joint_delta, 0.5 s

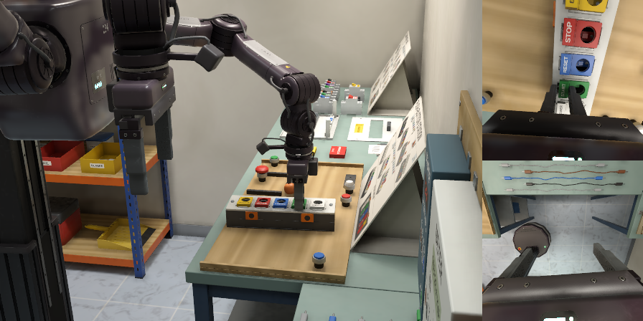R joints 3 138 -7 102 -74 46 104, 380 -484 427, 0 0 -100, 0 -100 0, 110. L joints 80 31 -102 76 -70 -5 134, 530 176 77, 0 0 -100, 3 100 0, 21. Torso joints 859. Base. Camera 612 -1199 711, -15 92 -35, 99 14 -4

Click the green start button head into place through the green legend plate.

R502502501500499502500500 L538560481557494518432523 T499 B500500500
